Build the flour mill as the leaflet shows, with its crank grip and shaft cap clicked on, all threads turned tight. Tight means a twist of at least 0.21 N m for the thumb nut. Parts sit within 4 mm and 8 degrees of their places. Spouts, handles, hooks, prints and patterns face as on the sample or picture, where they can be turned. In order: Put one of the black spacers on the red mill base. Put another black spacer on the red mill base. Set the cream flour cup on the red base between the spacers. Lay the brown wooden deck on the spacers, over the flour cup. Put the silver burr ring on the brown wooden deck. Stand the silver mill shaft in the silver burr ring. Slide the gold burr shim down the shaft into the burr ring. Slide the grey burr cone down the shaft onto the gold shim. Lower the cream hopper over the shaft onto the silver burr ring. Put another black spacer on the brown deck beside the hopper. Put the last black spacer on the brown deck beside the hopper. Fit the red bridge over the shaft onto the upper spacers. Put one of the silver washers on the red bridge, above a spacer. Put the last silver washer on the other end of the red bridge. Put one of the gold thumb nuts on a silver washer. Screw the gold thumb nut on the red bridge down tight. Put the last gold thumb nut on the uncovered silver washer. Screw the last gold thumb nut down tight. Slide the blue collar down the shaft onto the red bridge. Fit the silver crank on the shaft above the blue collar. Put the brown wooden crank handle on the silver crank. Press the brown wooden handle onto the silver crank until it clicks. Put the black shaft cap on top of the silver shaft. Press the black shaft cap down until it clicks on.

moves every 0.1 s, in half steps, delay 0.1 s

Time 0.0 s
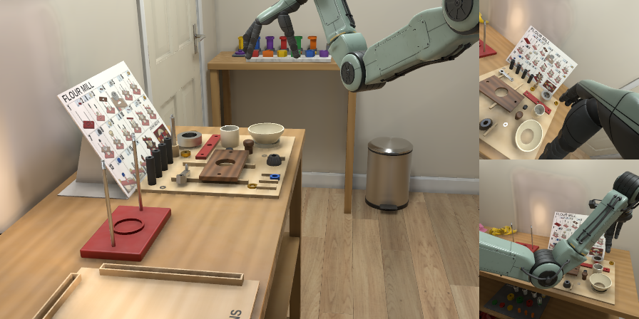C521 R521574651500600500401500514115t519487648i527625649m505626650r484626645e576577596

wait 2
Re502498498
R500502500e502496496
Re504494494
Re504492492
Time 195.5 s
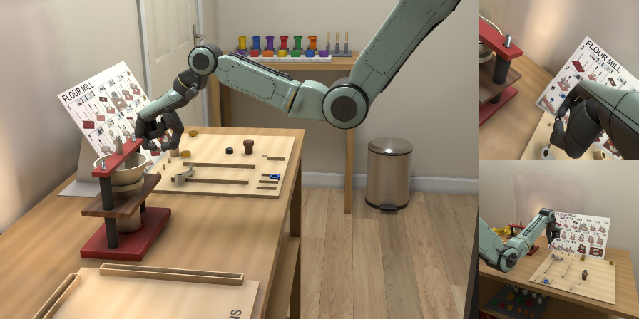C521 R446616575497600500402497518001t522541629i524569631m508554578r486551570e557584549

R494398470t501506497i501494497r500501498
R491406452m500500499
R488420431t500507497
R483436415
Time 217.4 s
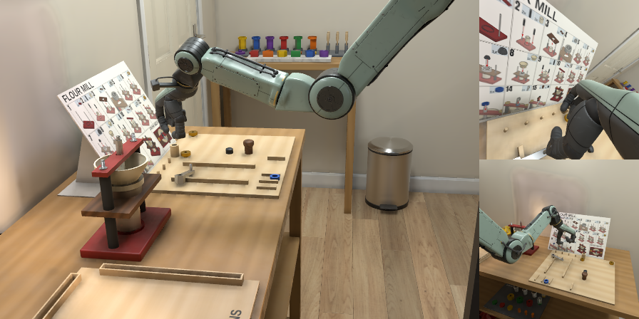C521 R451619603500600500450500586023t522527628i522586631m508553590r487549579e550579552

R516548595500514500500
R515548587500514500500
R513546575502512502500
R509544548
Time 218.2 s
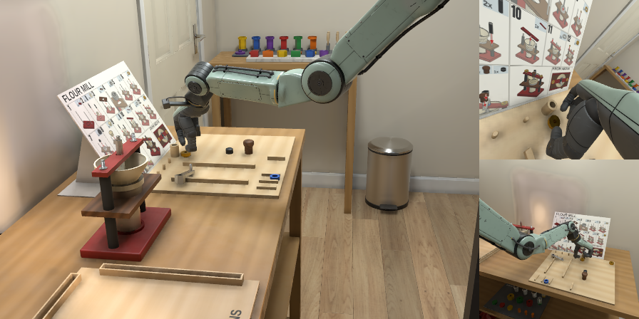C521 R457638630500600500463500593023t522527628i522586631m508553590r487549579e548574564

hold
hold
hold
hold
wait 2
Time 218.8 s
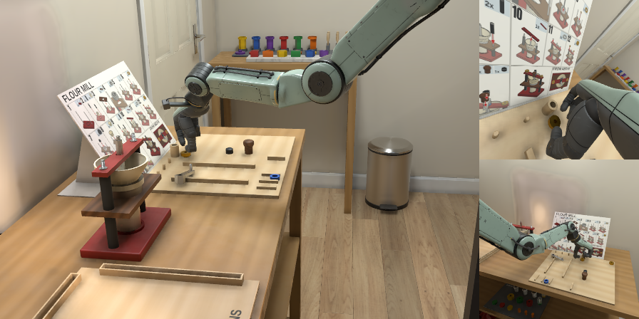C521 R457638630499600500463500593023t522527628i522586631m508553590r487549579e548574564

R500512500
R500524500
R500528500
R500524500
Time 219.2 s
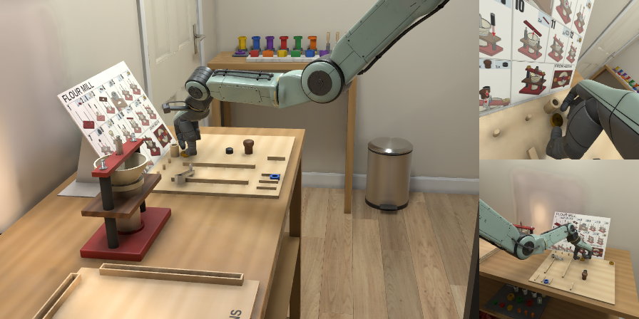C521 R457641630500600500463500593023t522527628i522586631m508553590r487549579e548574564

R500516500
hold
hold
Rt500501500i500498500
Rt501505500i501495500
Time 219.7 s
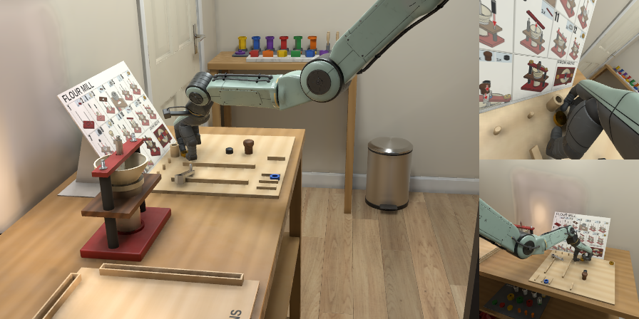C521 R457644630499600500463500593023t522527628i522586631m508553590r487549579e548573564

Ri501495500
Rt500504500i500495500
Ri501495500
Rt500502500i501495500
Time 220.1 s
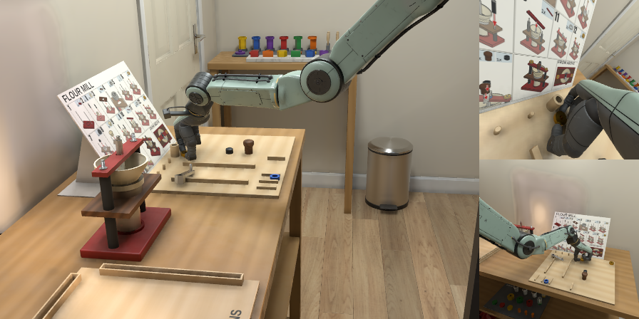C521 R457644630499600500463500593015t522532629i523580631m508553590r487549579e548573564

Rt500499499i500499499
Rt500503499i500496498m500500498r500500498
Rt501507497i501493496m500500496r500500496
Rt501509497i502492496
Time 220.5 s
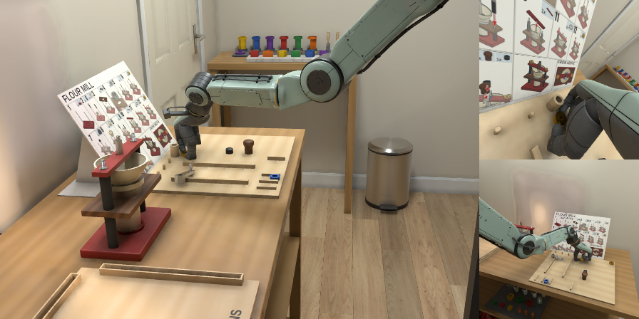C521 R457644630500600500463500593014t522532628i523577630m508553588r487549578e548573564

Rt501510497i502490496m500500496r500500497
Rm500500496r500500497
Rm500500496r500500497
Rm500500496r500501497
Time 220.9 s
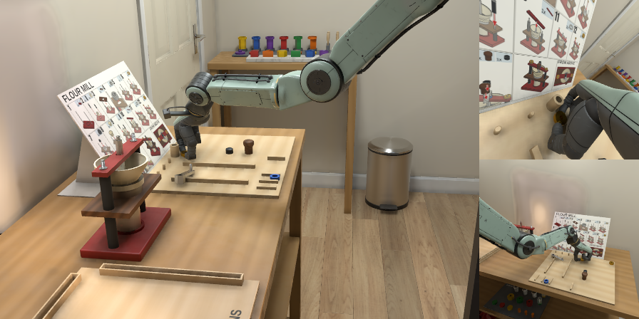C521 R457644630500600500463500593012t523534628i524577630m508553583r487549574e548573564

Rm500500496r500501497
R500496500
R500482500m500500497r500501497
R500464498
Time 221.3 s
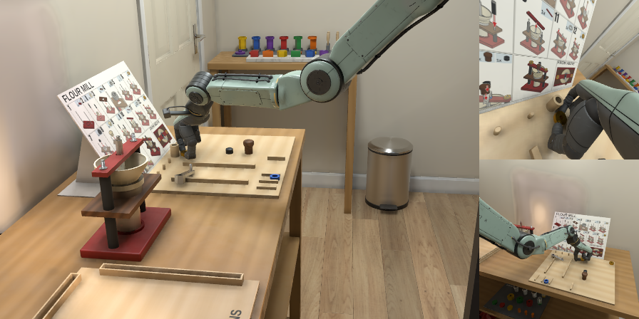C521 R457643630499600500463500593012t523534628i524577630m508553578r487550570e548573564

R500438492m500501498r500501498
R497414482500496498500
R492410460500488498500
R488420437498482500500
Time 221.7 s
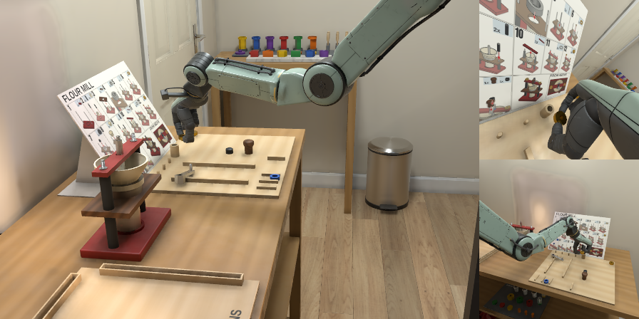C521 R456628627499600501461499592012t523534628i524577630m508554576r486551568e549575562

R487438419498478500500
R482452407500474498500
R482458403500472498500
R482460401498472500500
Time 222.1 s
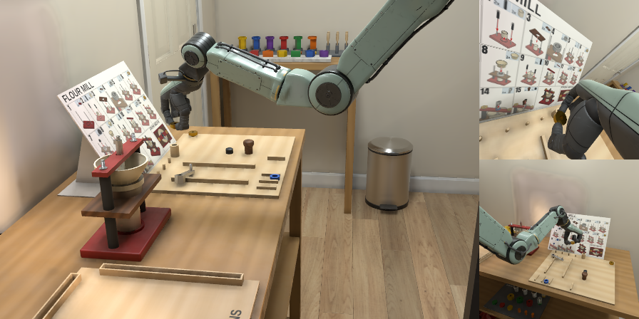C521 R452615609499600501445499584012t523534628i524577630m508554576r486551568e551578556

R482460401498472500500
R482460401500472498500
R482460401500472498500
R480460401498472500500
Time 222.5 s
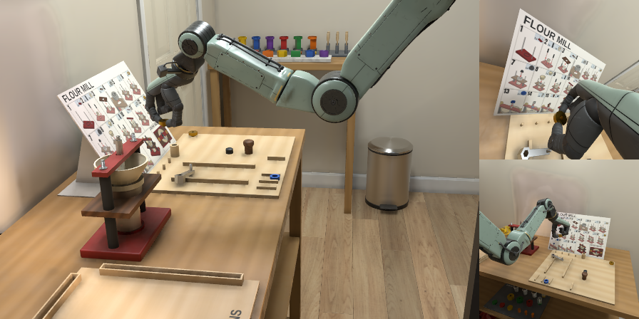C521 R448606587499600501429499570012t523534628i524577630m508554576r486551568e551580548

R480460401498474500500
R482458403498474500500
R482458403498472500500
R482460403498472498500
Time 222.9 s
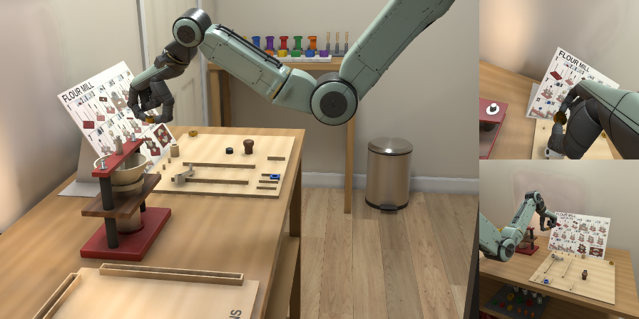C521 R444597565499600500416499554012t523534628i524577630m508554576r486551568e549580542

R482460403500472498500
R482458405500474500500
R482460403498474500500
R482460403498472500500
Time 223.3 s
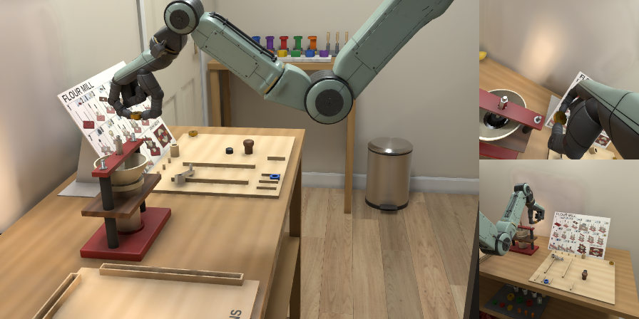C521 R440588543500600501407499536012t523534628i524577630m508554576r486551568e544577535

R484460403498472500500
R482458405498474500500
R482460405498474500500
R482464405500474500500
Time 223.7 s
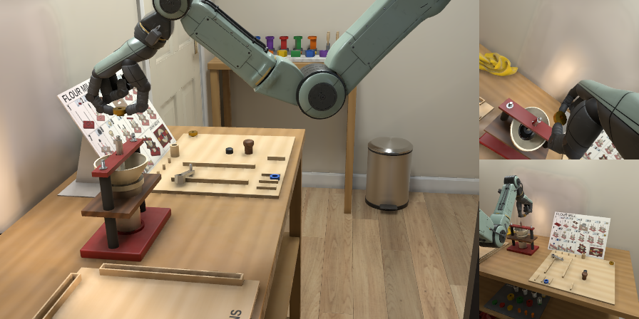C521 R436579522499600500401499515012t523534628i524577630m508554576r486551568e538572528

R484478409500474500500
R485496417498476500500
R488524435498482502500
R491544454498488502500
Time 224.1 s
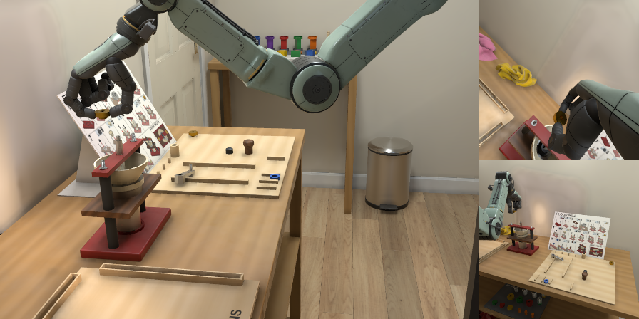C521 R432576502500600500400500496012t523534628i524577630m508554576r486551568e534566521

R497554476498492500500
R499554490
R500548496
R500536500500500502500
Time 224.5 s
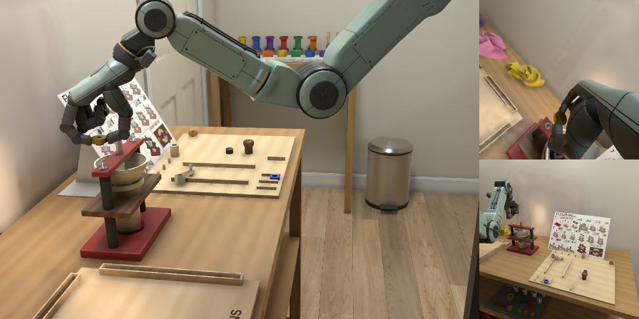C521 R431588497500600500400500491012t523534628i524577630m508554576r486551568e536569519

R502520500
hold
hold
R500498502
hold
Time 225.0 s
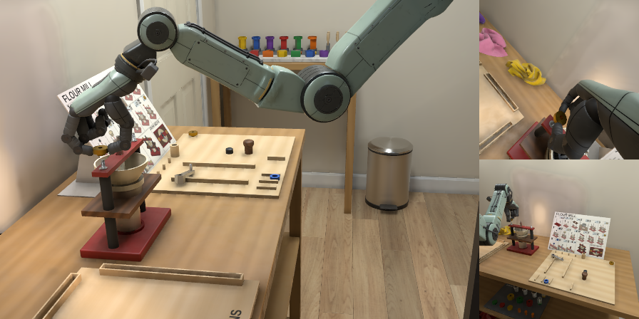C521 R431592497499600500400499491012t523534628i524577630m508554576r486551568e538571519

hold
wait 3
R500508500500500498500
R500516500
R500518500
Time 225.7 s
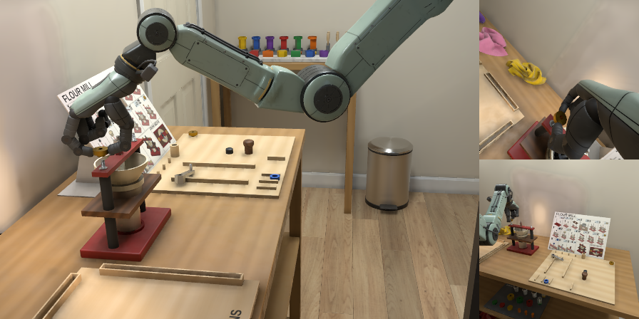C521 R431593497500600500400500491012t523534628i524577630m508554576r486551568e538571519

R500514500502500500500
R500510500
R500510500
hold
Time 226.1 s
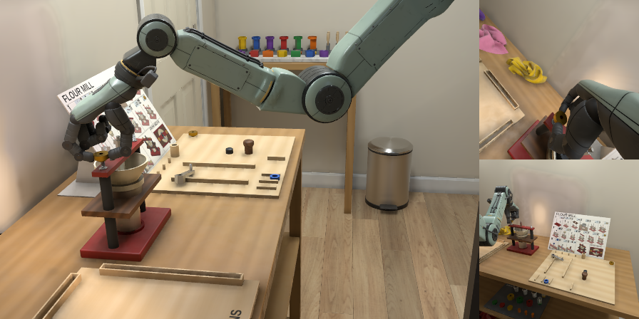C521 R432595497500600501400500491012t523534628i524577630m508554576r486551568e539571519

hold
hold
R500502500
R500506500
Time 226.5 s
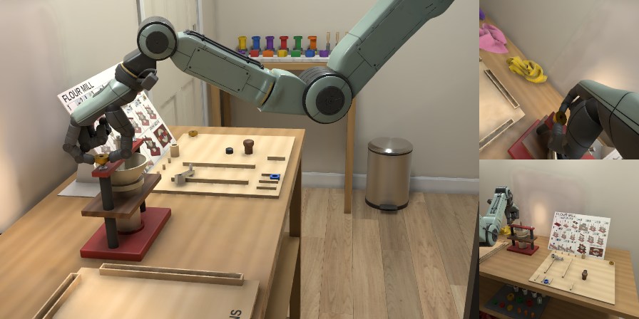C521 R431596497500600501400500491012t523534628i524577630m508554576r486551568e539571519

R500508500
R500508500
Rt502509496i501490497r500501499
hold
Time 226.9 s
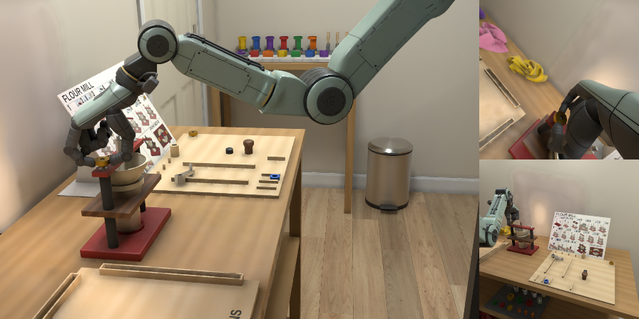C521 R432598497500600501400500491012t523534628i524577630m508554576r486551568e540572519

Rt501507497i501492498
Rt501508496i502491497
R498502500500502500500t501509496i502490496
R500502500500516500500
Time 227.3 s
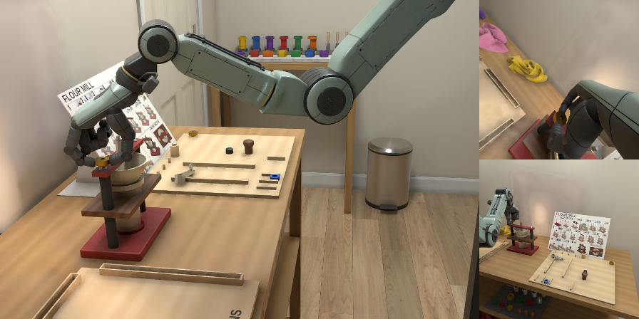C521 R432598497500600501400500491012t524534628i524577631m508554576r486552567e540572519

R500502500500532498500t500509496
R500502500500538498500
R500502500500538500500
R500502500500538500500
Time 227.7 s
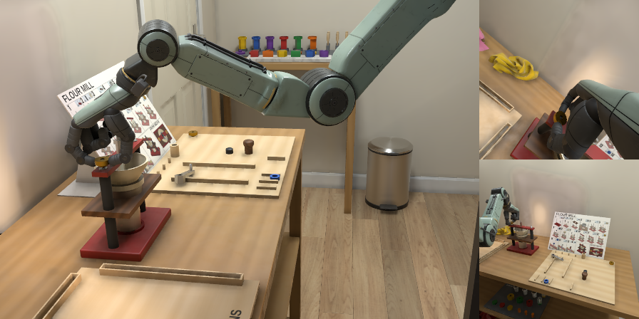C521 R432598497500600500401500514012t524534628i524577631m508554576r486552567e540572517

R500502500502538500500
R500502500502538498500
R500502500500538498500
R500502500500538500500
